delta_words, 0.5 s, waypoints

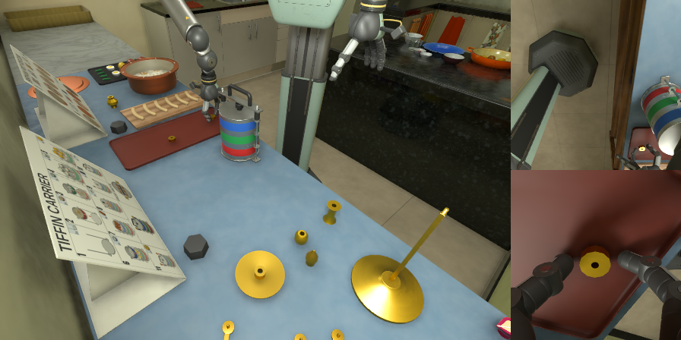R -174 575 992, -1 100 0, 37 0 93, 38, tips 0 -29 145, 23 103 129, 0 27 146, -23 103 129. L 286 275 735, 0 100 1, -82 0 -57, 126, tips 0 85 139, 23 -84 140, 0 -84 140, -23 -84 140. Base. Camera 1456, 1 67 75, 100 -2 0

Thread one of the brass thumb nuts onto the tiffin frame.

R right 0 tipaway 0 close 20t500512498i500497503m500484497r500497503 L right 0 tipaway 0t500500499i500499500m500500500r500500500 B500500500
